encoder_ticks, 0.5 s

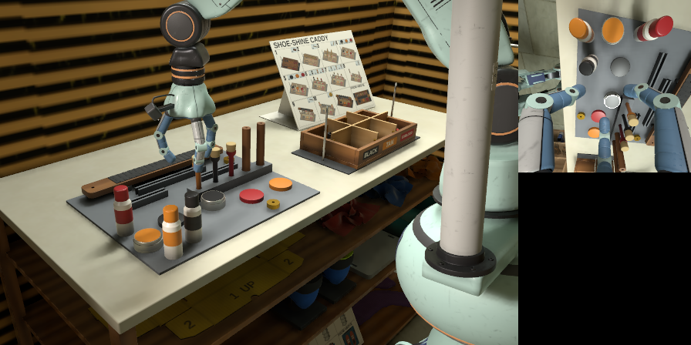R joints -34 25 100 -6 48 58, 406 277 161, 1 0 -100, 94 -35 1, 63, tips 0 -40 146, 34 20 146, -34 20 146. Torso joints 271. Base. Camera -281 782 527, 64 -64 -43, -70 -71 2
1664,2332,3186,1977,2595,2708,63,0,-40,146,34,20,146,-34,20,146,271,0,0,2048

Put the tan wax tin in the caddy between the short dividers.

1575,2475,3029,1971,2618,2818,64,0,-40,146,35,20,146,-35,20,146,271,0,0,2048
